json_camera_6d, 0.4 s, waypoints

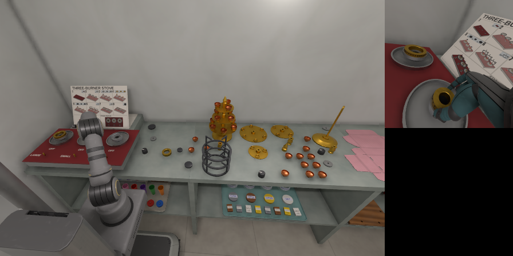R -692 41 1133, -27 84 48, -42 -55 72, 32, tips 13 9 105, 12 69 105, 5 38 53. Base. Camera 1678, -4 -79 -61
{"arm": {"position": [-0.692, 0.041, 1.133], "rotation": [-0.864, 0.006, -0.503, -0.424, -0.547, 0.722], "gripper": 0.032, "thumb": [0.013, 0.009, 0.105], "index": [0.012, 0.069, 0.105], "middle": [0.005, 0.038, 0.053]}, "base": [0.000, 0.000, 0.000]}

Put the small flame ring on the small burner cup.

{"arm": {"position": [-0.687, 0.030, 1.123], "rotation": [-0.864, 0.006, -0.503, -0.424, -0.547, 0.722], "gripper": 0.042, "thumb": [0.013, 0.002, 0.105], "index": [0.012, 0.076, 0.105], "middle": [0.005, 0.036, 0.058]}, "base": [0.000, 0.000, 0.000]}
